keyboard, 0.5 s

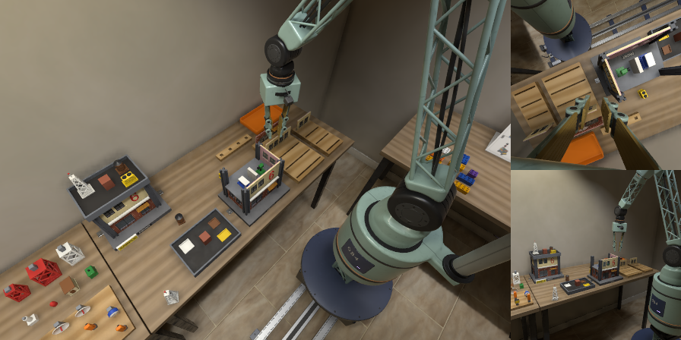R 84 718 726, -1 100 -1, -97 -1 -23, 30. Base. Camera 930, 1 80 60, 100 -1 0

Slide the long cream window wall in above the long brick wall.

> d16 f27 w56 e26
